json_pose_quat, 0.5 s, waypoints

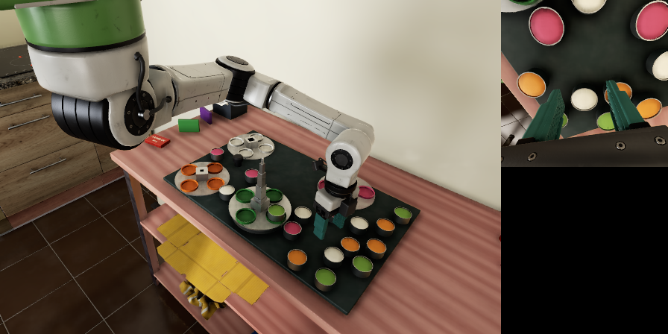R 705 -213 97, 0 0 -100, 98 -19 0, 57. Base. Camera 165 -450 684, 58 55 -59, 70 -71 2
{"arm": {"position": [0.705, -0.213, 0.097], "rotation": [0.003, -0.773, -0.635, 0.000], "gripper": 0.057}, "base": [0.000, 0.000, 0.000]}

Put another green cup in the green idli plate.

{"arm": {"position": [0.718, -0.314, 0.064], "rotation": [-0.001, -0.695, -0.719, 0.000]}}
